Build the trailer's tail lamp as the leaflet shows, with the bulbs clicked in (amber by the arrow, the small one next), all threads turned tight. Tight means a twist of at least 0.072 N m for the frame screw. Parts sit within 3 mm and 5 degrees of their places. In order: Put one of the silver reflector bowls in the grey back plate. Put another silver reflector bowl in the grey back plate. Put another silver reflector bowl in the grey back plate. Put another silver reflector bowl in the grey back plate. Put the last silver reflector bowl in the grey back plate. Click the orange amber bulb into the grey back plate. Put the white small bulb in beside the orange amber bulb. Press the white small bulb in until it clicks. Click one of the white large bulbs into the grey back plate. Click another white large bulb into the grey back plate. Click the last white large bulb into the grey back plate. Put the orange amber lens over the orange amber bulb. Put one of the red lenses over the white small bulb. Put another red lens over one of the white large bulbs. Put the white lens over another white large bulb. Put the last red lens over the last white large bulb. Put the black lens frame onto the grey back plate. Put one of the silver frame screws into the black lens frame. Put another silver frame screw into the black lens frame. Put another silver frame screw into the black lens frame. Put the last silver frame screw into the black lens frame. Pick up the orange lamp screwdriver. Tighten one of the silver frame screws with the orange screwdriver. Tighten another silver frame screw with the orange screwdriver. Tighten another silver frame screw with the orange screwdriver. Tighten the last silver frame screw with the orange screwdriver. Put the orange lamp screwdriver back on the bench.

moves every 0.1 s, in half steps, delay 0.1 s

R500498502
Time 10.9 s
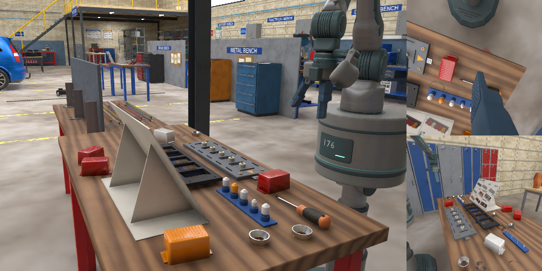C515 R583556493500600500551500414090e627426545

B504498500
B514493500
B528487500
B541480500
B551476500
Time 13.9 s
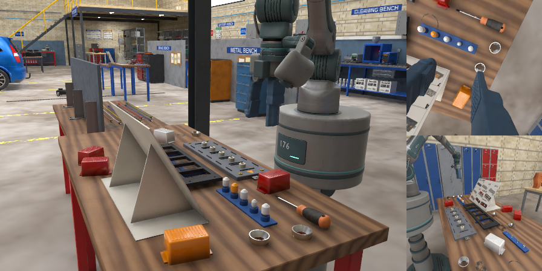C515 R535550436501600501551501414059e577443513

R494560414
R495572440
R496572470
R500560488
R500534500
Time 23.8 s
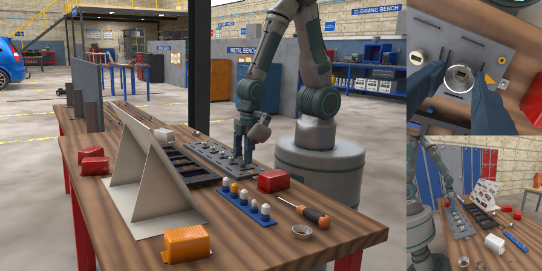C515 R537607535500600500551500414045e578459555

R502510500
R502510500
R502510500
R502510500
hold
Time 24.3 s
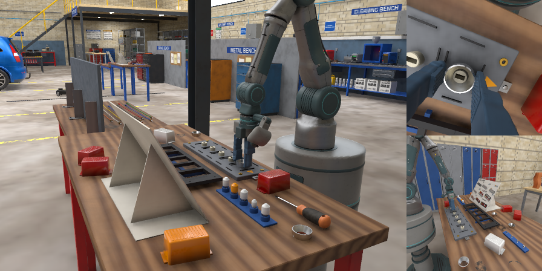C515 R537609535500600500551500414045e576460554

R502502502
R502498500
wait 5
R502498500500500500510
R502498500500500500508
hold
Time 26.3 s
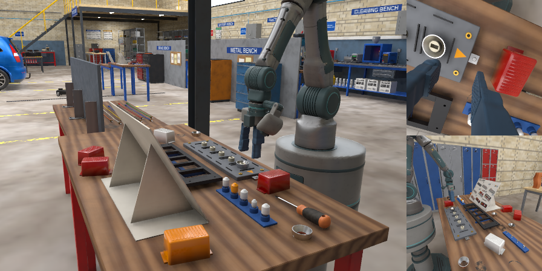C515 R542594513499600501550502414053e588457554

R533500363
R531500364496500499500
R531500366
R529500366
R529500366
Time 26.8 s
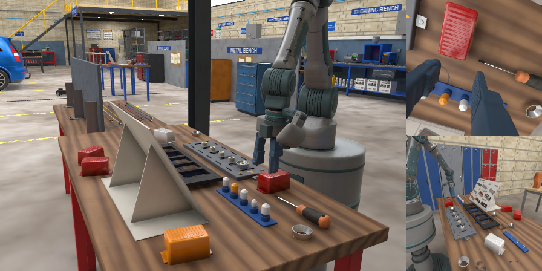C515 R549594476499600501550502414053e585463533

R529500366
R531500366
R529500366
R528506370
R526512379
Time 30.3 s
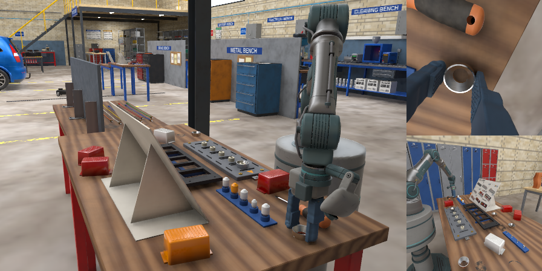C515 R559614425500600500551500414045e583490496

hold
R500482502500500502493
R500458502
R497430517
R491414547
R479422583
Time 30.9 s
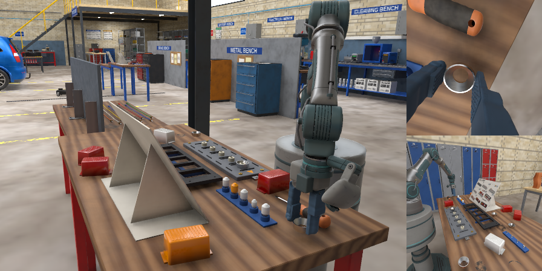C515 R559607426499600500551501414045e584486499

R471446614
R467474633
R466490639
R466496641
R466498641
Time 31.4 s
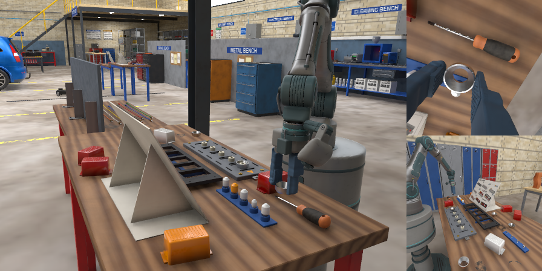C515 R552596453500600499551499414045e584470520

R466498641
R466498641
R466498641
R466498641
R466498641
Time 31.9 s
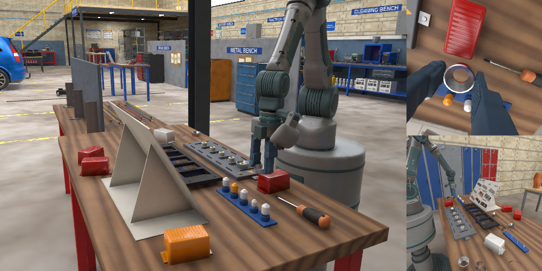C515 R543596491500600499551499414045e584460543

R466500641
R466500641
R466498641
R466500639
R467506635
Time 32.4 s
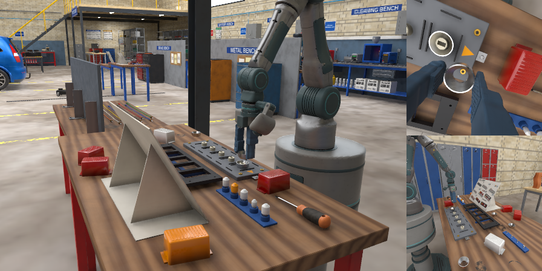C515 R535596526500600498551498414045e586457558

R471514622
R475524603
R483532572
R491538540
R497530515
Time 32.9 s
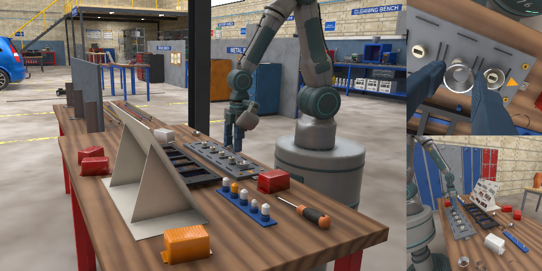C515 R529601551500600499550499414045e579458563

R499516504
hold
hold
hold
hold
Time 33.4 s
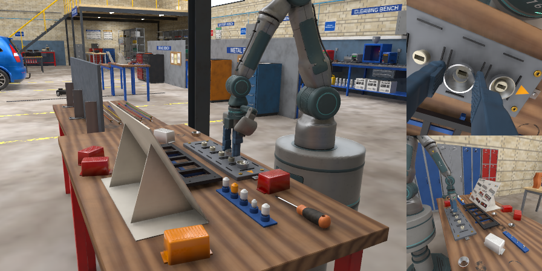C515 R528605552500600500551500414045e576459563

hold
R504498499
R504498497
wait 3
R502500502
R502502502
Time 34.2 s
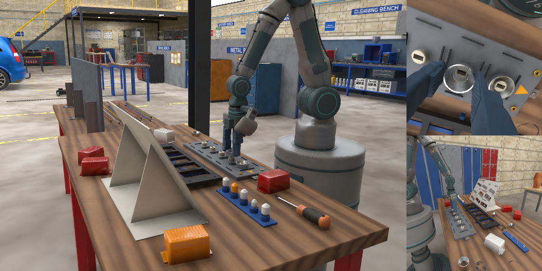C515 R528605552500600500551500414045e576459562

R502504500
R502506500
R502508500
R504508501
R504508501
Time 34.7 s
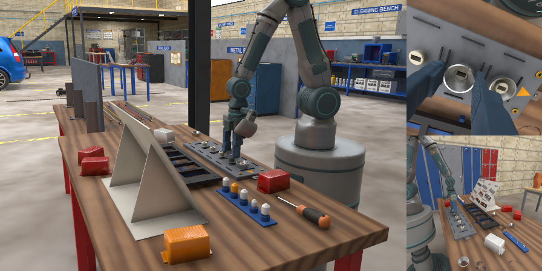C515 R528607552500600500551500414045e575459562

R502508500
R502508500
R502508500
R504508499
R502508500
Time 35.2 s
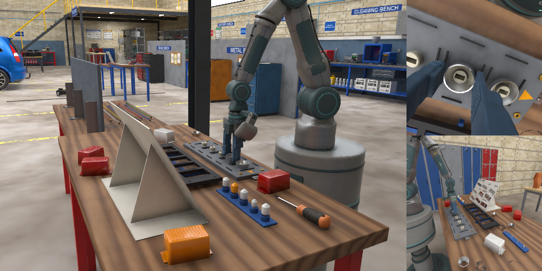C515 R529609552500600500551500414045e572460561

R502506500
hold
R502498500
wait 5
R502498500500500500510
R502498500500500500507
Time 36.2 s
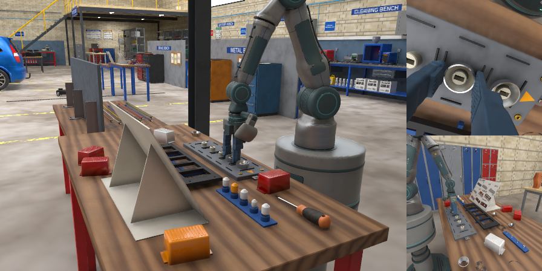C515 R529610552500600500551500414045e571461561

hold
hold
R502488500
R504466499
R491442498500496500500
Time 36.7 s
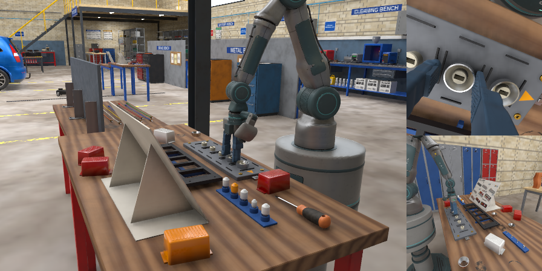C515 R529608551500600500551500414052e573460562

R461428499500488500500
R423432501500480500500
R388454501500474500500
R370478501502470500500
R362492502502468500500
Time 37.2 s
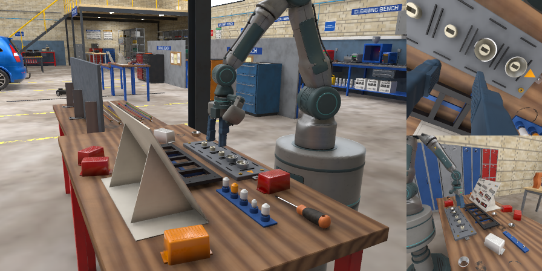C515 R508595551500600500565500424052e572460563

R362496504500466500500
R362498504500464500500
R362500504500464502500
R364500502500466502500
R366500501500468502500
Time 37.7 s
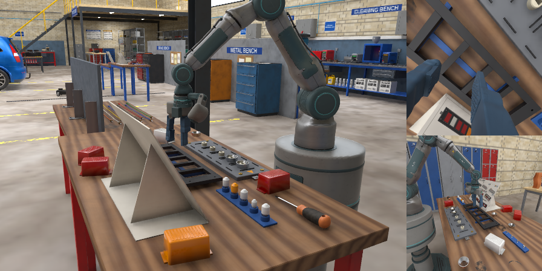C515 R476595552501600500583499445052e553470562

R370504501500470502500
R380512501501474504500
R400522501501480504500
R427530500501486504500
R459536500500490502500
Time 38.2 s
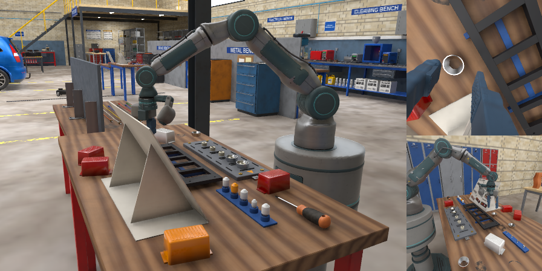C515 R446598553501600500594499465052e532488561

R484530501500494502500
R498516500
hold
hold
hold
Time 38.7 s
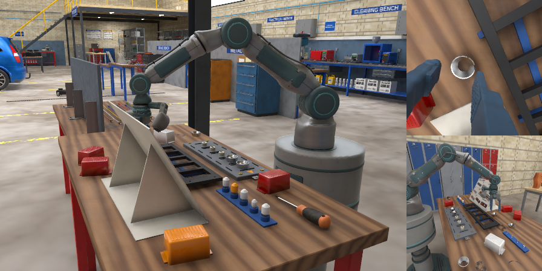C515 R442603553500600500595500468052e526495561

hold
R504498499
hold
R504496499
R504496499
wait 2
R505514503500500500507
R507530505
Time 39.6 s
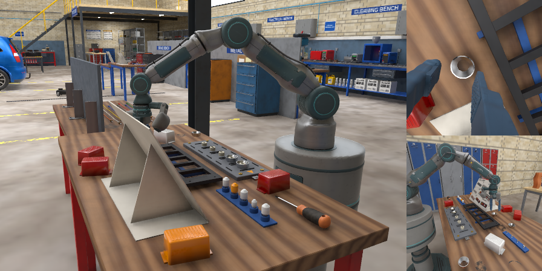C515 R443604553500600500595500468052e526495561

R509544504
R504540501
R500532500
R498520500
R498508500
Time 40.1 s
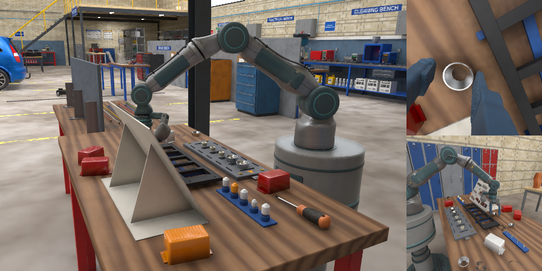C515 R443613554501600500595499468059e524498561

hold
hold
hold
R504498499500500502479
hold
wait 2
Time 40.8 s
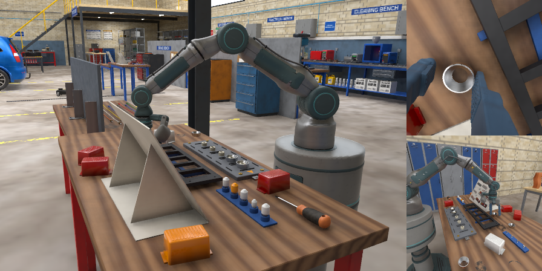C515 R443614554500600500595500468050e523499561

hold
hold
R502484500
R502462500500500498500
R513436506500504498500
R536418516500508500500
